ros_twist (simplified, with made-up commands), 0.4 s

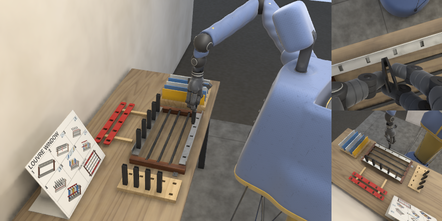R 584 -173 209, -3 6 -100, -6 100 6, 0, tips 0 -12 175, 15 15 178, -15 2 175. Base. Camera -242 1155 1213, 51 -66 -55, -78 -62 3

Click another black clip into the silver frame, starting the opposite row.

twist: {linear: {x: 0.083, y: -0.202, z: -0.009}, angular: {x: 0.02, y: 0.03, z: -0.02}}
gripper: {position: 0.000}
thumb: {thumb_x: 0.000, thumb_y: 0.010, thumb_z: -0.008}
index: {index_x: 0.000, index_y: -0.008, index_z: -0.008}
middle: {middle_x: 0.000, middle_y: -0.008, middle_z: -0.003}
cmd_vel: {linear: {x: 0.000, y: 0.000}, angular: {z: 0.000}}
